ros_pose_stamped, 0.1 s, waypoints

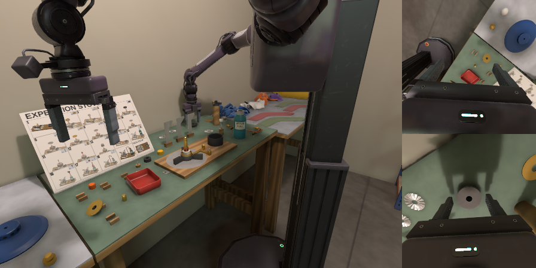R 473 -501 35, 0 0 -100, -77 -64 0, 73. L 467 366 281, 0 0 -100, 100 1 0, 110. Base. Camera 150 704 434, 20 -91 -36, -98 -21 -4
right_pose: {position: {x: 0.4729, y: -0.5011, z: 0.0345}, orientation: {x: -0.906, y: 0.422, z: -0.001, w: 0.000}}
right_gripper: {position: 0.0734}
left_pose: {position: {x: 0.4674, y: 0.3660, z: 0.2811}, orientation: {x: -0.704, y: -0.710, z: 0.001, w: 0.001}}
left_gripper: {position: 0.1100}
base: {forward: 0.0000, left: 0.0000, turn_left: 0.000}

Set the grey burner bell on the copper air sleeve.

right_pose: {position: {x: 0.4734, y: -0.5001, z: 0.0218}, orientation: {x: -0.907, y: 0.422, z: 0.000, w: -0.001}}
left_pose: {position: {x: 0.4676, y: 0.3665, z: 0.2810}, orientation: {x: -0.704, y: -0.710, z: 0.001, w: -0.001}}
base: {forward: 0.0002, left: 0.0003, turn_left: 0.000}
